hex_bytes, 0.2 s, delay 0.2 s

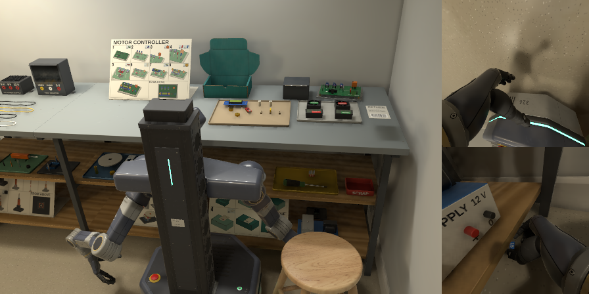R 495 1531 1428, 1 71 70, 100 0 -1, 16, tips 16 25 124, 15 68 125, 6 44 74, -10 40 66, -22 39 60. L -576 1378 1311, 92 38 8, 32 -85 42, 96, tips 15 12 123, 21 -106 124, 4 -106 125, -13 -107 122, -28 -104 102. Base. Camera 1545, -3 50 87, 100 6 0

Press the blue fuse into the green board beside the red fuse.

8047ED807800800800E8980082C7FF8027D4800800800800800800800800800800800800800800800800000800800800800800800800800800800800800800800800800800800
